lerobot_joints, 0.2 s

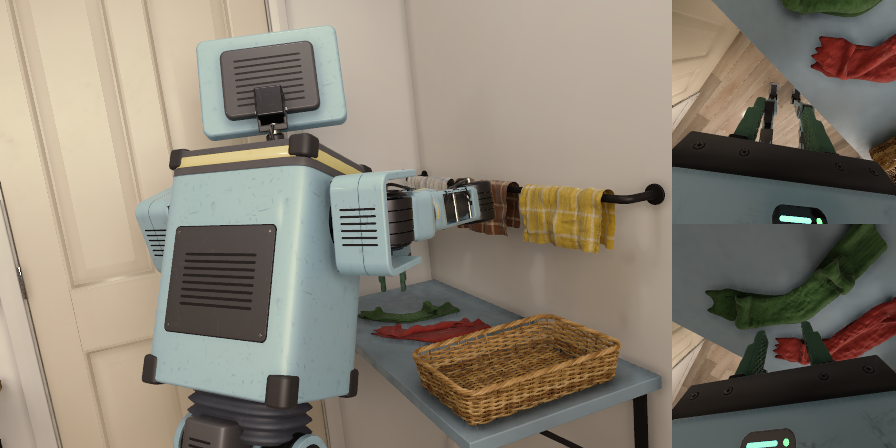R joints 108 15 -96 87 -94 83 61, 499 -30 898, -1 0 -100, 20 -98 0, 46. L joints 124 21 -107 123 -88 73 -87, 347 49 942, 1 0 -100, -12 -99 0, 49. Torso joints 444. Base. Camera -815 -684 1352, 84 52 -17, 50 -85 -13
{"right_j1.pos": 107.6, "right_j2.pos": 15.2, "right_j3.pos": -96.2, "right_j4.pos": 87.0, "right_j5.pos": -93.8, "right_j6.pos": 82.5, "right_j7.pos": 60.9, "right_grip.pos": 42, "left_j1.pos": 124.2, "left_j2.pos": 21.0, "left_j3.pos": -107.1, "left_j4.pos": 123.3, "left_j5.pos": -88.0, "left_j6.pos": 73.4, "left_j7.pos": -86.8, "left_grip.pos": 45, "t1.pos": 443.5, "forward.pos": 0.0, "left.pos": 0.0, "turn_left.pos": 0.0}

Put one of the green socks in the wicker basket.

{"right_j1.pos": 106.4, "right_j2.pos": 8.4, "right_j3.pos": -96.5, "right_j4.pos": 79.6, "right_j5.pos": -94.3, "right_j6.pos": 82.8, "right_j7.pos": 65.8, "right_grip.pos": 42, "left_j1.pos": 124.2, "left_j2.pos": 21.0, "left_j3.pos": -107.1, "left_j4.pos": 123.3, "left_j5.pos": -88.0, "left_j6.pos": 73.3, "left_j7.pos": -86.7, "left_grip.pos": 45, "t1.pos": 443.5, "forward.pos": 0.0, "left.pos": 0.0, "turn_left.pos": 0.0}
